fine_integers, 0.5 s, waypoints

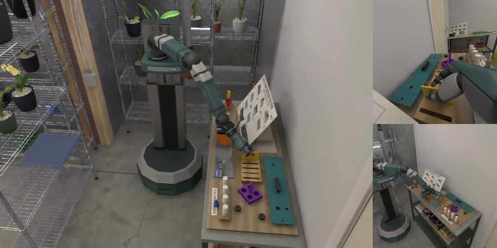R 611 581 86, 3 76 -65, 100 -2 2, 5, tips 15 32 124, 16 61 126, 7 44 74. Base. Camera 1796 386 1236, -77 -10 -63, -10 99 -3
61095,58065,8646,-17226,-17034,-8141,509,1515,3234,12429,1568,6100,12559,655,4385,7439,0,0,0

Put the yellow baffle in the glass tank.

61083,58033,8620,-17300,-16861,-8256,0,1519,3908,12436,1669,5322,12577,653,4386,7450,15,0,-3
